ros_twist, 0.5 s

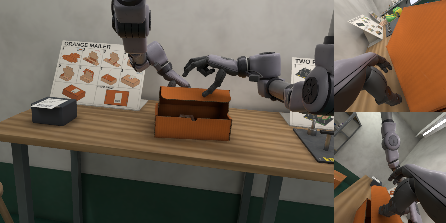R 358 6 197, 20 64 -74, 15 73 67, 72, tips 16 3 124, 24 91 125, 5 90 125, -11 40 66, -27 37 59. L 555 34 69, -9 0 -100, -3 100 0, 72, tips 15 -3 124, 24 -90 125, 5 -90 125, -11 -40 66, -27 -37 59. Base. Camera -531 155 371, 95 -7 -29, -5 -100 6

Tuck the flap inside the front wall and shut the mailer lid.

right_twist: {linear: {x: 0.041, y: -0.002, z: -0.081}, angular: {x: 0.00, y: 0.00, z: 0.00}}
right_gripper: {position: 0.073}
right_thumb: {thumb_x: -0.002, thumb_y: 0.000, thumb_z: 0.000}
right_index: {index_x: 0.000, index_y: 0.000, index_z: 0.000}
right_middle: {middle_x: 0.000, middle_y: 0.000, middle_z: 0.000}
right_ring: {ring_x: 0.000, ring_y: 0.000, ring_z: 0.000}
right_little: {little_x: 0.000, little_y: 0.000, little_z: 0.000}
left_twist: {linear: {x: -0.007, y: 0.001, z: -0.004}, angular: {x: 0.00, y: 0.00, z: 0.00}}
left_gripper: {position: 0.073}
left_thumb: {thumb_x: 0.000, thumb_y: 0.000, thumb_z: 0.000}
left_index: {index_x: 0.000, index_y: 0.000, index_z: 0.000}
left_middle: {middle_x: 0.000, middle_y: 0.000, middle_z: 0.000}
left_ring: {ring_x: 0.000, ring_y: 0.000, ring_z: 0.000}
left_little: {little_x: 0.000, little_y: 0.000, little_z: 0.000}
cmd_vel: {linear: {x: 0.000, y: 0.000}, angular: {z: 0.000}}
